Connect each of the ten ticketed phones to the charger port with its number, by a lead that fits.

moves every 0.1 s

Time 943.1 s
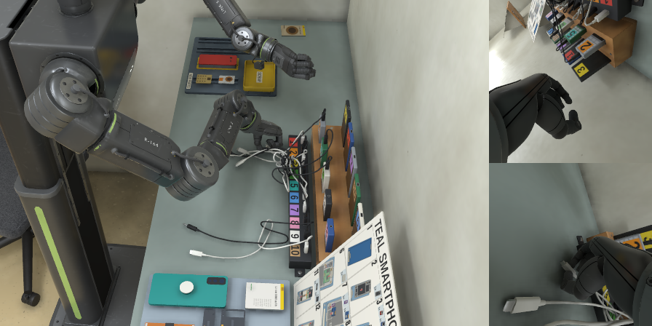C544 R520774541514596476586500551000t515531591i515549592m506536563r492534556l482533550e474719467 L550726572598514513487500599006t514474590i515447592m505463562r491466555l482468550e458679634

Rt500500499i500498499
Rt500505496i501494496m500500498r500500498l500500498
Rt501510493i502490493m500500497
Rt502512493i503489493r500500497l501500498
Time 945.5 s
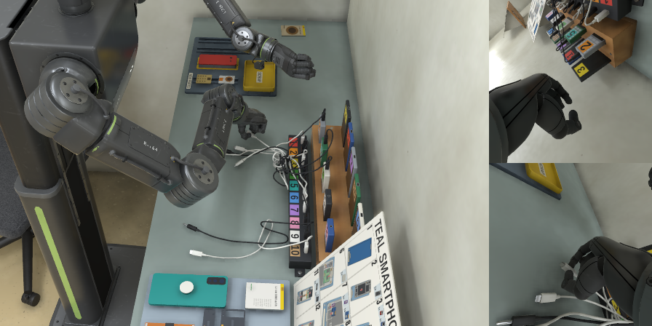C544 R508768549507599492576500565000t514532590i516547592m506537553r491535547l482535543e473720462 L550726572598514513487500599006t514474590i515447592m505463562r491466555l482468550e458679634

R458496518505492504500
R462497516504493504500
R462498516504494503500
R457500517503494504500e491507509
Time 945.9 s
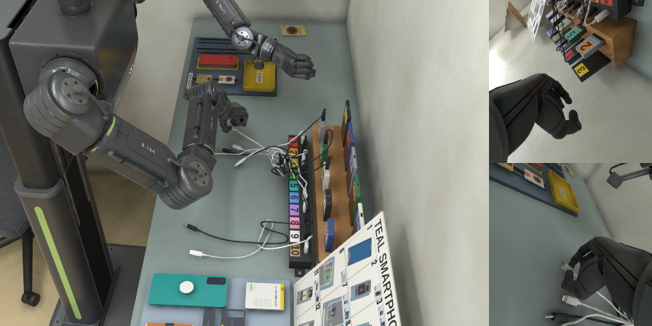C544 R493767556502600498569500572000t514532590i516547592m506537553r491535547l482535543e470723464 L550726572598514513487500599006t514474590i515447592m505463562r491466555l482468550e458679634

R451501519504493504500e489509511
R450501519504493505500
R453501518504494504500e480515512
R465500513503496503500e478515510
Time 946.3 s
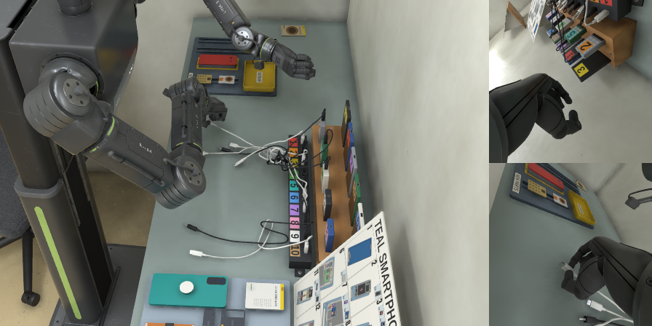C544 R477767562498600502564500577000t514532590i516547592m506537553r491535547l482535543e466726467 L550726572598514513487500599006t514474590i515447592m505463562r491466555l482468550e458679634

R479500507e483512507
R490500502
R497500500
hold
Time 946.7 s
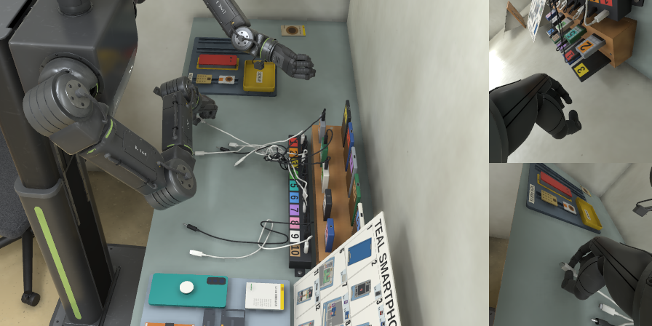C544 R472767564496600503562500578000t514532590i516547592m506537553r491535547l482535543e462729468 L549726572598514513487500599006t514474590i515447592m505463562r491466555l482468550e458679634

hold
hold
R497502502501500501500
R496505504502500503500
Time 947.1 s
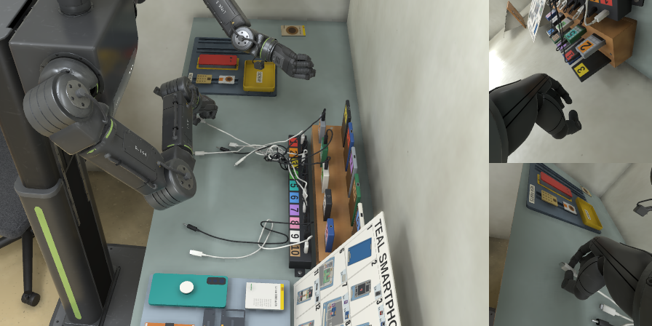C544 R472768565496600504562500578000t514532590i516547592m506537553r491535547l482535543e461729469 L550726572598514513487500599006t514474590i515447592m505463562r491466555l482468550e458679634

R495508505503500504500t504514492i503485490r500501500
R495510505503500504500
R497512503503500503500
R499513501502500503500
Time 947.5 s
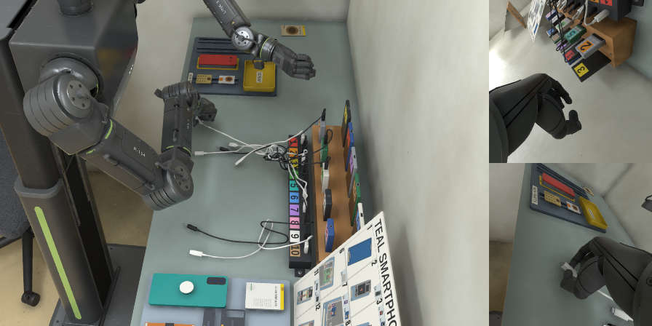C544 R471771566491599507562500578000t516532590i516546592m506537553r491536547l482535543e460730469 L550726572598514513487500599006t514474590i515447592m505463562r491466555l482468550e458679634

R501511499502500502500
R501509498t501511494i502490493
Rt501504498i501496498
Rt500499500i500501500
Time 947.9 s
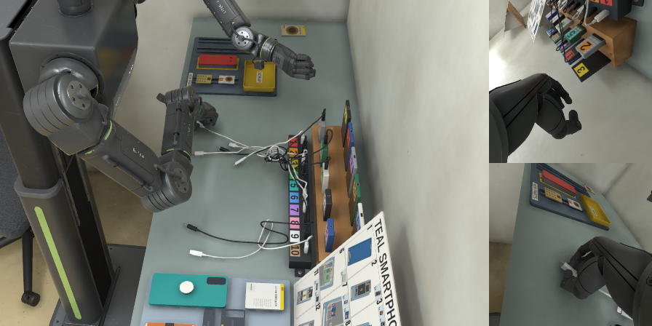C544 R471774566490599508562500578000t516532591i516547592m506537553r491536547l482535543e459731468 L550726572598514513487500599006t514474590i515447592m505463562r491466555l482468550e458679634

R499501499t500499500
Rt500498500i499502500
Rt500498500i499502500
Rt500494500i499506499m500500502r500499501l500500501
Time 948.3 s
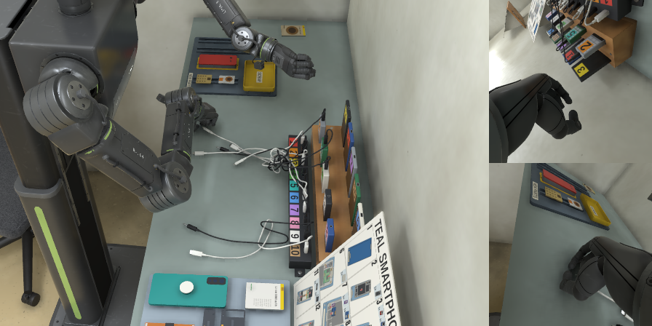C544 R471774566490599508562500578002t516529591i515549592m506537553r491536547l482535543e459731468 L550726572598514513487500599006t514474590i515447592m505463562r491466555l482468550e458679634

Rt499493500i499507500m500499505r500499504l500499503
Rt499495500m500500505r500499503l500499502
Rm500500505r500498503l501499504
R500498499i500501500m500500505r500499504l501499503
